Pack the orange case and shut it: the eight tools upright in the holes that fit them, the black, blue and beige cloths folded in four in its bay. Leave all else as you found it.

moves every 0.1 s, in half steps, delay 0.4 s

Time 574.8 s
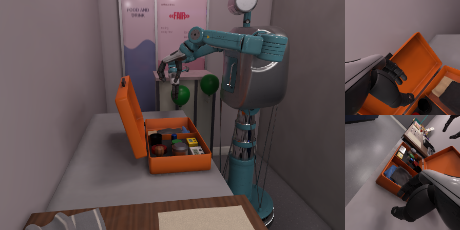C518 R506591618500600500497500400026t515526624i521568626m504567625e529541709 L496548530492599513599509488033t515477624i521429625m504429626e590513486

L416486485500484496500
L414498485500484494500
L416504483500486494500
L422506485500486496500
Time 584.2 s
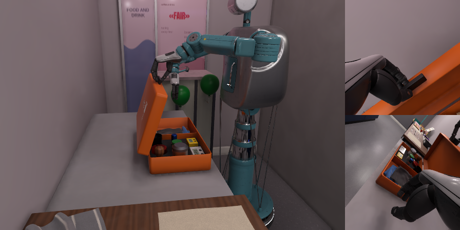C518 R506591618500600500497500400026t515526624i521568626m504567625e529540709 L487549529467594508594532514006t516469624i521448625m504448625e585514487

L542520503498500514500t501489497i500505498m500504498
L542522503498500516500
L542524505498500516500
L542526505496500516500
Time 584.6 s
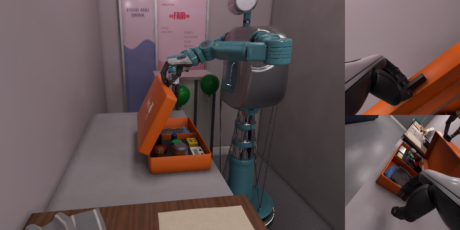C518 R506591618500600500497500400026t515526624i521568626m504567625e529541709 L496552530458590505590541513006t516469624i521448625m504448625e595516485

L540528503496500516500
L540528503498500514500
L538530504498500514500
L536532504496500516500
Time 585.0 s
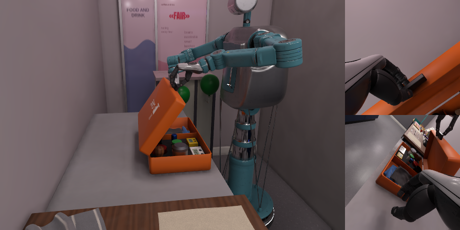C518 R506591618500600500497500400026t515526624i521568626m504567625e529540709 L505557531447585504584552512006t516469624i522449624m504448625e604518484

L536532504496500516500
L534534504496498516500
L534534504496498516500
L532536504498500516500
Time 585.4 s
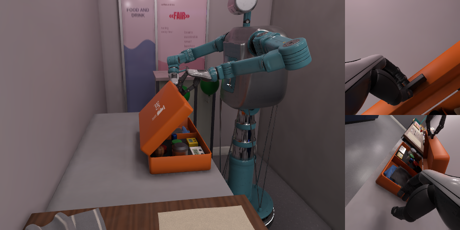C518 R506591618500600500497500400026t515526624i521568626m504567625e529540709 L513562532437578502578562511006t516469624i522449624m504448625e610519483

L530536504498500516500
L530538504496500516500t500487496i499503498
L528540504496500516500
L528540504498500516500
